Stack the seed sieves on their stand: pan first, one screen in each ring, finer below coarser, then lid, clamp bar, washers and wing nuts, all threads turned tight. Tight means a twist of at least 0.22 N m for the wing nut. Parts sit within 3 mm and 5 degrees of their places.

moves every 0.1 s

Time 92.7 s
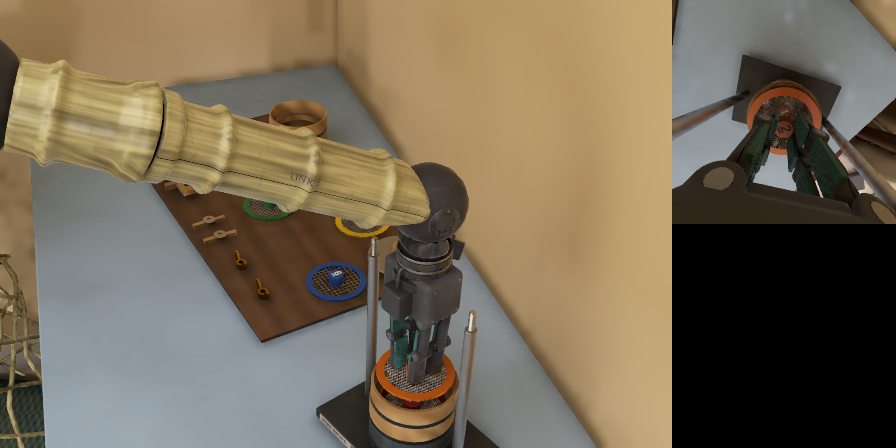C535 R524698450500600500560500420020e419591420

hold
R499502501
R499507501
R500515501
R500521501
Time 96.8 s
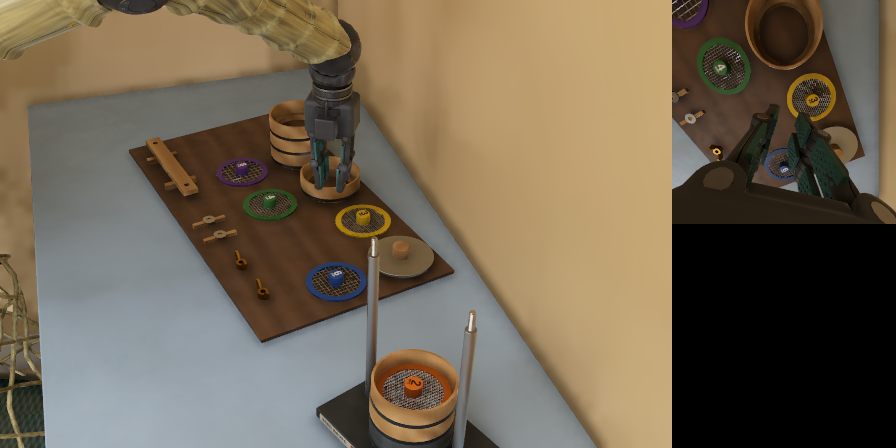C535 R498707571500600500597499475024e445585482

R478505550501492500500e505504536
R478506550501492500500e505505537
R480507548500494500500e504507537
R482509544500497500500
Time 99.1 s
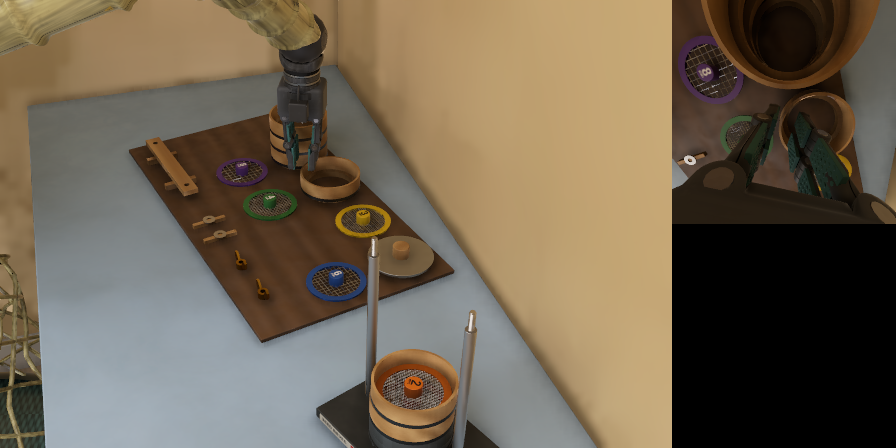C535 R486719602500600500599500485024e450593510

R501521500
R499512500
R499507501500499500500
R500503500
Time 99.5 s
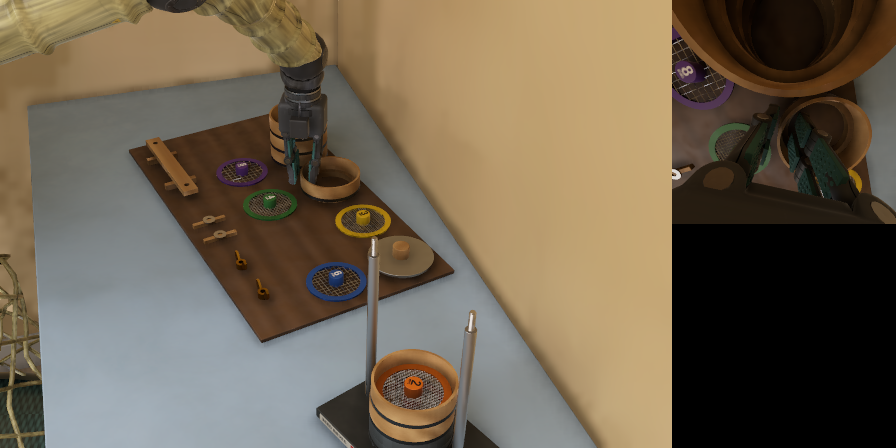C535 R486726602500600500599500486024e451597512

R500501500
R500499500500500500476
hold
hold
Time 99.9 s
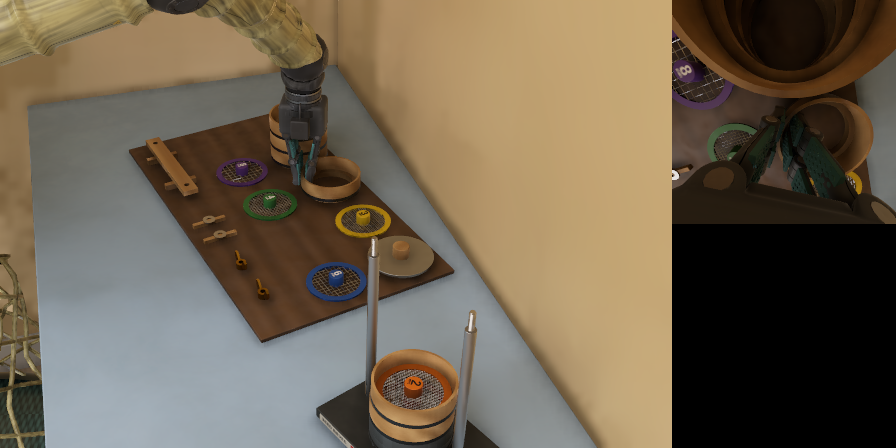C535 R486726602500600500599500486009e451597512

hold
hold
hold
R499492500
R499484499
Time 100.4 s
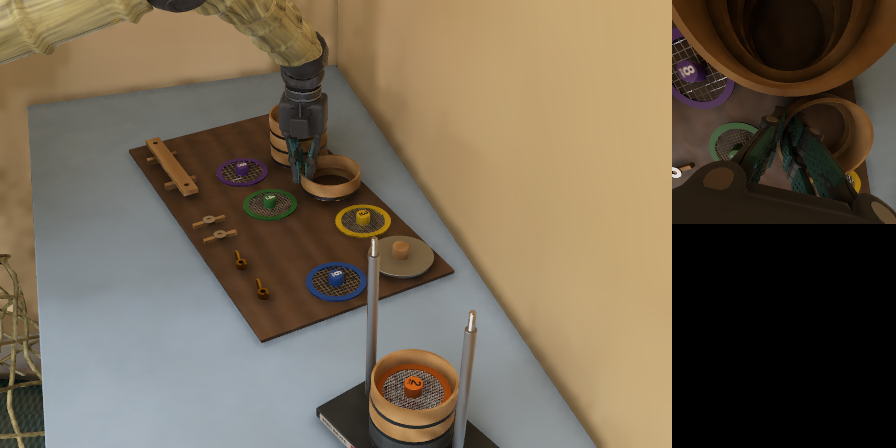C535 R486724601500600500599500486009e451596511

R500476493500499500500
R499473485500497500500
R499475470500495500500e495483465
R498482456500493500500
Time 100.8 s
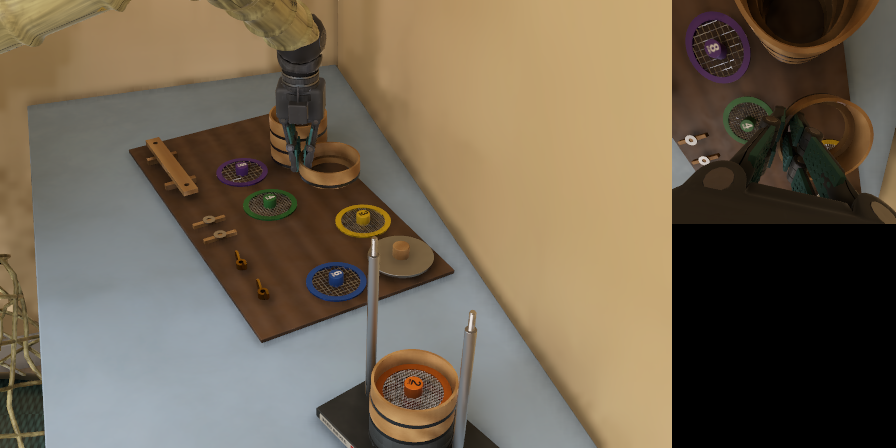C535 R485713592501600500600499492009e448588503

R499488448500493501500
R499491447500493501500e493490451
R498492448500493500500e491491450
R498493447500493500500e489493451
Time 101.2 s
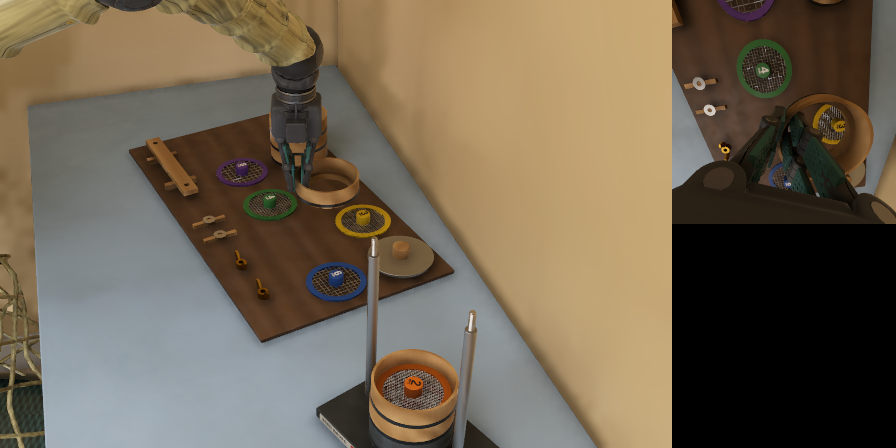C535 R484709569500600501600500503009e445583481

R498493446499493500500e488495452
R498492447499493500500
R498492448500493500500
R498493447500493501500e482498453
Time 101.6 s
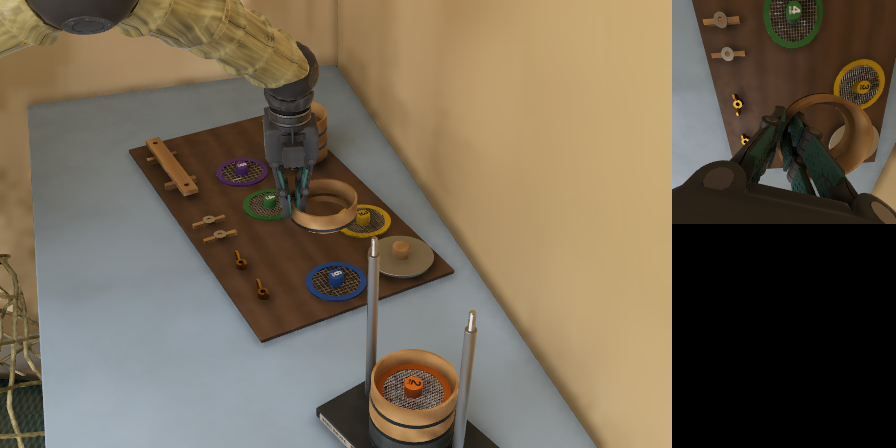C535 R483706545500600501599499513009e438580460

R498493447499493501500e481501453
R499493447499493500500e479501454
R499492448499493500500e477501455
R498492448500493500500e475502456
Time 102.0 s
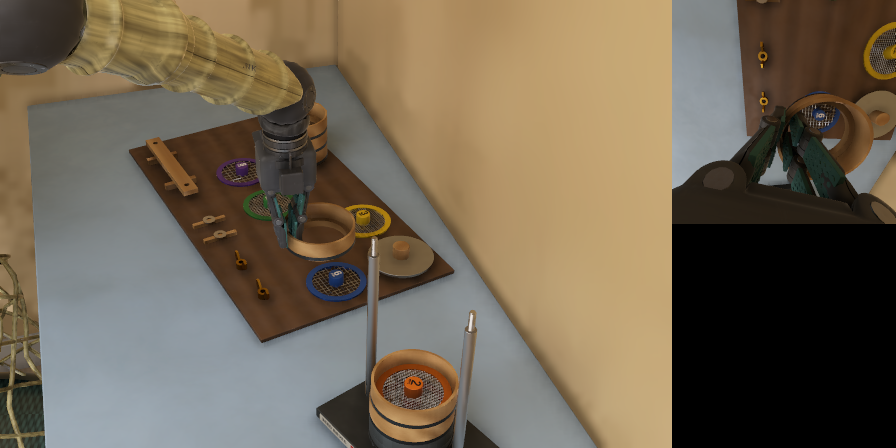C535 R482703522500600501597500524009e428581439

R498493447500493500500e473503457
R498493447499493500500e472505458
R499493448499493500500e471507459
R499493448499493500500e470508461
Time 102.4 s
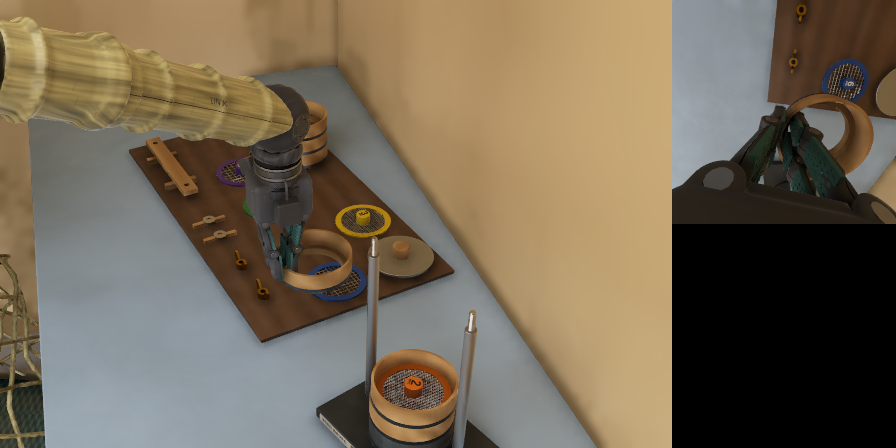C535 R480700499500600501594500534009e415584420

R499492448499493500500e468508462
R498492447499493500500e467510464
R499492447499493500500e467511466
R500493448500493500500e467513468
